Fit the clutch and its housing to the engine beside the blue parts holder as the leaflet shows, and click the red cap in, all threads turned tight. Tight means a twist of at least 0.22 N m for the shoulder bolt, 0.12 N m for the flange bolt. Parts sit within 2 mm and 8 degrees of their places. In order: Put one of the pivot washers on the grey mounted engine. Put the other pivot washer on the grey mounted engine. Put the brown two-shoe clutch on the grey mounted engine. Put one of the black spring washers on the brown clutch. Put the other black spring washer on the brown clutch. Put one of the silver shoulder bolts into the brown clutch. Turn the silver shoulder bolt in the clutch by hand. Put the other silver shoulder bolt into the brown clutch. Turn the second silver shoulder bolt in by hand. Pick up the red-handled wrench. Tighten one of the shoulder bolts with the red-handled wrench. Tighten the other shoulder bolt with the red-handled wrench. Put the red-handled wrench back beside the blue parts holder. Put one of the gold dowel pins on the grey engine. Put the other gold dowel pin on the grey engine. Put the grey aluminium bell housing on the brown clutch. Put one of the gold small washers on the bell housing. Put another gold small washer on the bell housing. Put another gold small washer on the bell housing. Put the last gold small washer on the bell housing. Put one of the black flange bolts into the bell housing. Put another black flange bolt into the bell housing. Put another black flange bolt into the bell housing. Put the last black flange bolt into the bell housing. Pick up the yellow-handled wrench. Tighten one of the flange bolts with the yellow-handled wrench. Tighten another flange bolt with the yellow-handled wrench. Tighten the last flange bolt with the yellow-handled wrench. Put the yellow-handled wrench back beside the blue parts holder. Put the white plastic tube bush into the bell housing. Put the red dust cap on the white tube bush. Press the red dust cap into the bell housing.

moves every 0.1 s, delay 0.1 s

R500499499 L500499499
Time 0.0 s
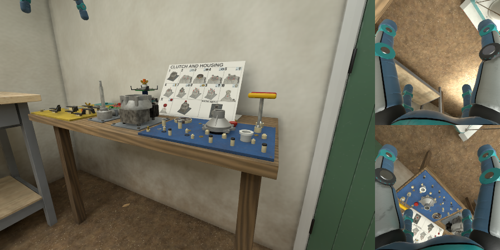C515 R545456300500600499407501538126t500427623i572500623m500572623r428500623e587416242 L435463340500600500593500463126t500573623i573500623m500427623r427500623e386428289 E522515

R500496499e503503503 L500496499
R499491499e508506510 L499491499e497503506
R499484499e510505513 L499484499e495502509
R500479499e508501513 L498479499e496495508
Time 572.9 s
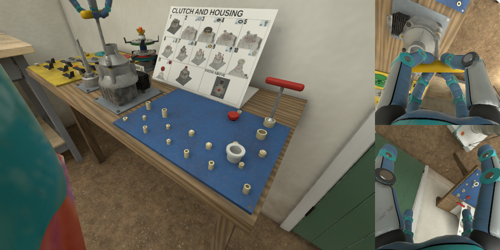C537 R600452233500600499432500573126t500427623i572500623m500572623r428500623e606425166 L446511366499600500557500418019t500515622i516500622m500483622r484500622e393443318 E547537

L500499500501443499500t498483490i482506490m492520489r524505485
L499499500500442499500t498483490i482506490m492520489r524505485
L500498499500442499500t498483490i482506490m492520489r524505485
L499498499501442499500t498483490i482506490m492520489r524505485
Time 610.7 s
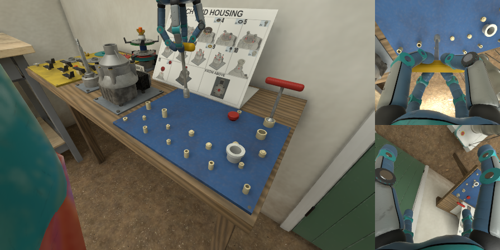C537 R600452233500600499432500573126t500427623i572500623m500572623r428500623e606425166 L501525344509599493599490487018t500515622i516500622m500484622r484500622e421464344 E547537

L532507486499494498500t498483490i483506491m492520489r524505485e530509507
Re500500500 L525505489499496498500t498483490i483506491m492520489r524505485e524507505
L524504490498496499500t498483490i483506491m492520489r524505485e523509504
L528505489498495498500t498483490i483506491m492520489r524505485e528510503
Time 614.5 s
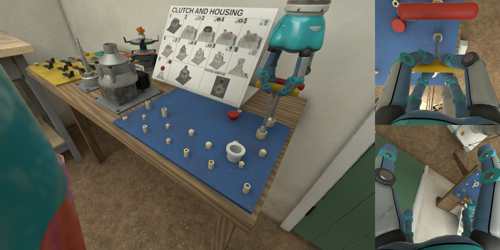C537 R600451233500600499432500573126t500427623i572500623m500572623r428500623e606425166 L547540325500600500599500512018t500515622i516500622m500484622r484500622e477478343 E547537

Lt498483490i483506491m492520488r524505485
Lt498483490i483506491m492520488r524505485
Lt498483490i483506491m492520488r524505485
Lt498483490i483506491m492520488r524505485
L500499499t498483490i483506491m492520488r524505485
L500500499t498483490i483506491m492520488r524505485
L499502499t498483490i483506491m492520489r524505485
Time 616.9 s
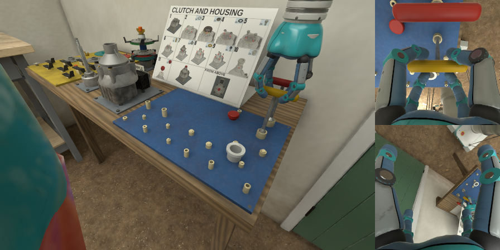C537 R600451233500600499432500573126t500427623i572500623m500572623r428500623e606425166 L548543325500600500599500512040t500527623i526500623m500473623r474500623e477480343 E547537

Lr499500501
Li500500501
hold
Lm500500501
hold
L500498499t500505501i504500500m500495501r496500500
L500495499t500506501i505500500m500494500r495500500
L499492499
L499490500t500502500
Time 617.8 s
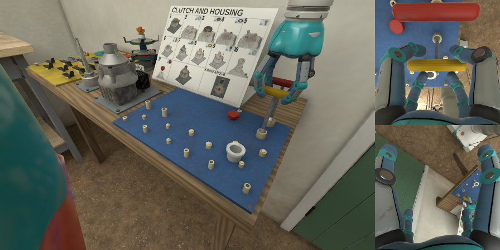C537 R600451233500600499432500573126t500427623i572500623m500572623r428500623e606425166 L548542325500600500599500512050t500532624i531500624m500468624r469500624e477479343 E547537

L500490500
L500490499
L499490499
L496489497499502500500
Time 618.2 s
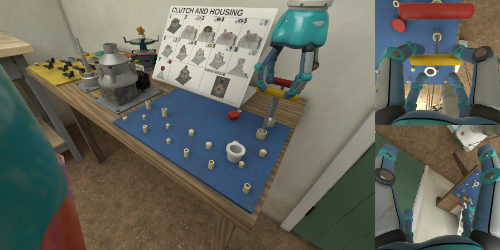C537 R600451233500600499432500573126t500427623i572500623m500572623r428500623e606425166 L548538325500600500599500512053t500533623i533500624m500466623r467500624e477477343 E547537

L493489494499506500500
L485492487500511500500
L477496481501515500500
L476499480500515500500
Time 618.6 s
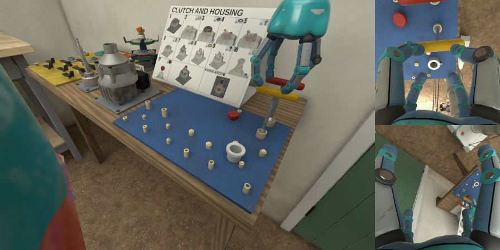C537 R600451233500600499432500573126t500427623i572500623m500572623r428500623e606425166 L543535321500600499600500500053t500533623i533500624m500466623r467500624e474475344 E547537

L479501483500514500500
L481504484500513500500
L480508483500514500500
L479519482500518501500
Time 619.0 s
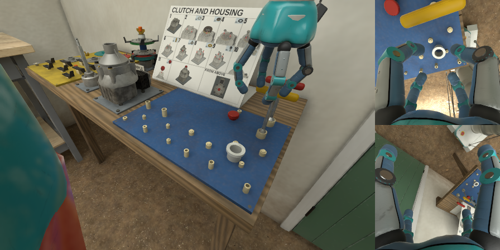C537 R600451233500600499432500573126t500427623i572500623m500572623r428500623e606425166 L534537314501600500598499479053t500533623i533500624m500466623r467500624e469476346 E547537

L479530483500522501500
L485536487500523500500
L490537492500521500500
L495529496500516500500
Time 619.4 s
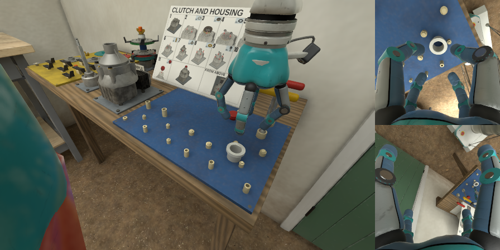C537 R600451233500600499432500573126t500427623i572500623m500572623r428500623e606425166 L527550308500600500586500450053t500533623i533500624m500466623r467500624e466482346 E547537

L498517498500510500500
L500508499500505500500
L500504500500502500500
hold
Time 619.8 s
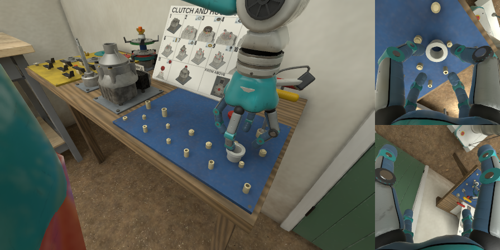C537 R600451233500600499432500573126t500427623i572500623m500572623r428500623e606425166 L526557307500600500579500438053t500533623i533500624m500466623r467500624e466486345 E547537

hold
hold
L499504500
L499510500
L499516500
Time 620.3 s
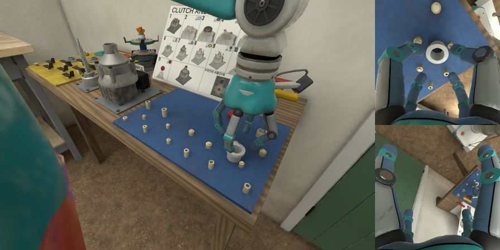C537 R600451233500600499432500573126t500427623i572500623m500572623r428500623e606425166 L526559307500600500579500438053t500533623i533500624m500466623r467500624e466487345 E547537

L500517500
L500513499
L500508499
hold
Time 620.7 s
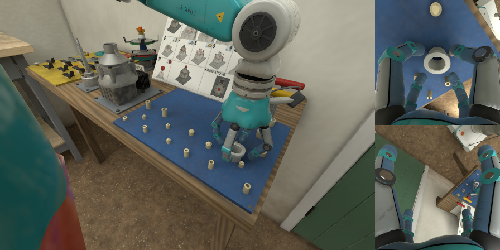C537 R600451233500600499432500573126t500427623i572500623m500572623r428500623e606425166 L526566307500600500579500438053t500533623i533500624m500466623r467500624e466491344 E547537

L499500500
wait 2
Lt500495500i495500500m500505500r505500500
Lt500494500i494500500r506500500
Lt500494500i494500500m500505500r506500500
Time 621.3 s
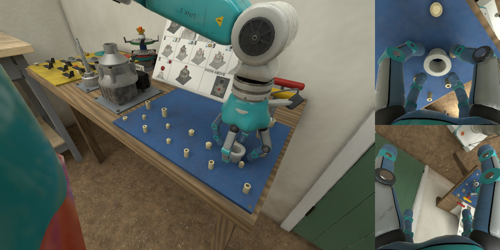C537 R600451233500600499432500573126t500427623i572500623m500572623r428500623e606425166 L526566307500600500579500438051t500532623i532500624m500467623r468500624e466492344 E547537

Lt500494500i494500500m500506500r506500500
Lt500494500i494500500m500505500r506500500
Lt500494500i494500500m500506500r506500500
Lt500499499i498500499m500501499r502500499
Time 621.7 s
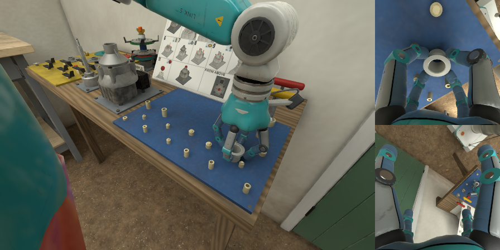C537 R600451233500600499432500573126t500427623i572500623m500572623r428500623e606425166 L526566307500600500579500438037t500524624i525500624m500474623r475500624e466492344 E547537

Lt500494497i491500496m500509496r509500496
Lt500489495i483500492m500516493r517500492
Lt500485493i479500490m500521491r521500490
hold
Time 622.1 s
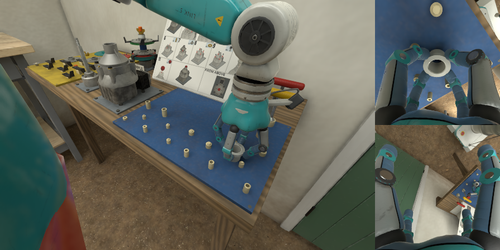C537 R600451233500600499432500573126t500427623i572500623m500572623r428500623e606425166 L526566307500600500579500438034t500523623i523500623m500475623r476500623e466492344 E547537

Lm500519492
hold
Lt500487494
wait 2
L500496499
L499492499
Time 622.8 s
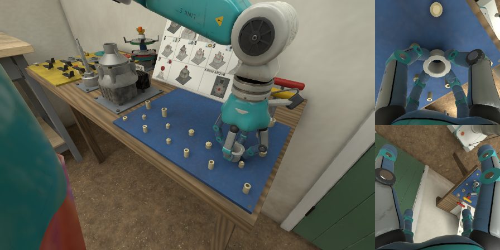C537 R600451233500600499432500573126t500427623i572500623m500572623r428500623e606425166 L526566307500600500579500438033t500522623i523500623m500476622r477500623e466492344 E547537

L498490501
L496489504
L489487510e488487505
L480484516
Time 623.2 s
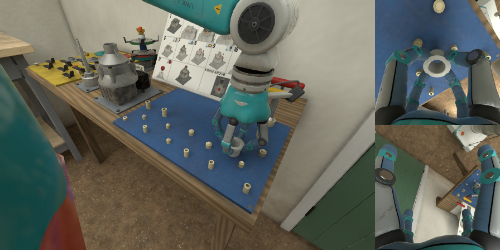C537 R600451233500600499432500573126t500427623i572500623m500572623r428500623e606425166 L525563309500600500579500438033t500522623i523500623m500476622r477500623e465490345 E547537

L470481524
L464479529
L465478530
L469481526
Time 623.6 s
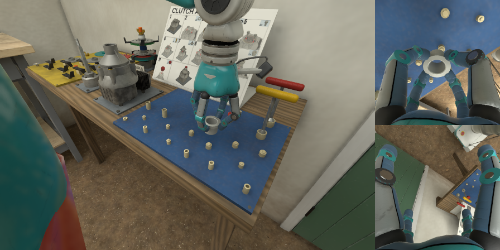C537 R600452233500600499432500573126t500427623i572500623m500572623r428500623e606425166 L512555320500600500579500439033t500522623i523500623m500476622r477500623e451482348 E547537

L474484521
L478486518
L477486519
L473484522
